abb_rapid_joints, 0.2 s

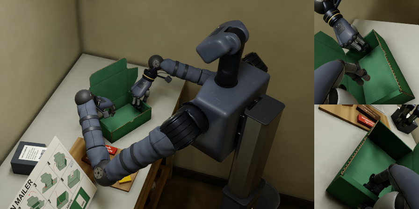R joints 33 24 -35 89 66 -81 -52, 511 -94 45, 0 -1 -100, 10 100 -1, 4, tips 15 39 122, 23 57 124, 5 57 122, -11 43 55, -22 42 51. L joints 36 32 -29 99 74 -87 -55, 515 145 132, 13 -1 -99, -1 100 -1, 69, tips 15 -5 125, 24 -89 126, 6 -89 126, -10 -40 66, -22 -39 59. Torso joints 779. Base. Camera -498 1075 1486, 45 -58 -68, -76 -64 4
T_ROB_R: MoveAbsJ [33.2,23.8,-34.8,88.6,65.6,-80.9,-51.5], vmax, fine, tool0;
T_ROB_R: g_MoveTo 3.7;
T_ROB_R: Set_thumb [15.4,38.6,122.0];
T_ROB_R: Set_index [23.0,57.5,123.6];
T_ROB_R: Set_middle [5.0,57.2,122.5];
T_ROB_R: Set_ring [-10.6,43.2,55.3];
T_ROB_R: Set_little [-22.3,42.1,51.1];
T_ROB_L: MoveAbsJ [36.2,32.1,-28.7,98.7,73.7,-86.6,-54.5], vmax, fine, tool0;
T_ROB_L: g_MoveTo 69.4;
T_ROB_L: Set_thumb [14.7,-4.8,124.7];
T_ROB_L: Set_index [24.0,-89.2,125.6];
T_ROB_L: Set_middle [6.3,-89.0,125.6];
T_ROB_L: Set_ring [-9.7,-40.4,66.2];
T_ROB_L: Set_little [-21.6,-38.8,59.3];
Set_torso [779.2];
Set_base [0.0,0.0,0.0];

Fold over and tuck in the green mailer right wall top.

T_ROB_R: MoveAbsJ [36.8,22.9,-35.2,81.7,68.7,-82.8,-58.6], vmax, fine, tool0;
T_ROB_R: g_MoveTo 0.0;
T_ROB_R: Set_thumb [18.5,64.6,109.0];
T_ROB_R: Set_index [21.4,47.0,119.5];
T_ROB_R: Set_middle [4.9,47.9,118.2];
T_ROB_R: Set_ring [-10.8,43.3,55.4];
T_ROB_R: Set_little [-21.8,42.1,51.1];
T_ROB_L: MoveAbsJ [32.3,37.6,-24.9,98.1,77.8,-87.2,-56.1], vmax, fine, tool0;
T_ROB_L: g_MoveTo 74.7;
T_ROB_L: Set_thumb [14.7,-2.1,124.7];
T_ROB_L: Set_index [24.0,-92.0,125.6];
T_ROB_L: Set_middle [6.3,-91.8,125.6];
T_ROB_L: Set_ring [-10.5,-39.8,65.9];
T_ROB_L: Set_little [-20.6,-38.9,59.0];
Set_base [-0.1,0.0,0.0];
